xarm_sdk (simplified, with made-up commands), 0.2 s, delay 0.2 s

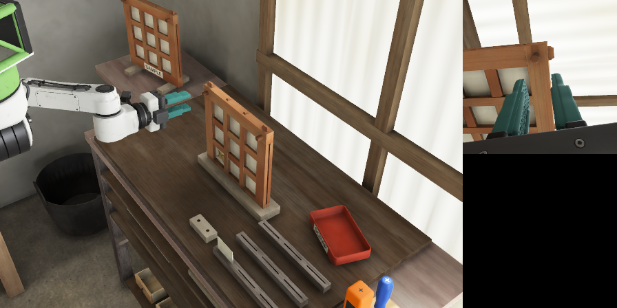R 835 -78 1146, 92 -38 -10, 12 3 99, 28. Base. Camera -144 -819 1980, 66 40 -64, 51 -86 0
arm.set_servo_cartesian([834.6, -77.5, 1146.2, 95.6, 4.2, 68.2])
arm.set_gripper_position(256)
base.move(0.0, 0.0, 0.0)

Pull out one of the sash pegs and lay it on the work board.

arm.set_servo_cartesian([837.1, -58.2, 1133.3, 90.1, 0.0, 66.2])
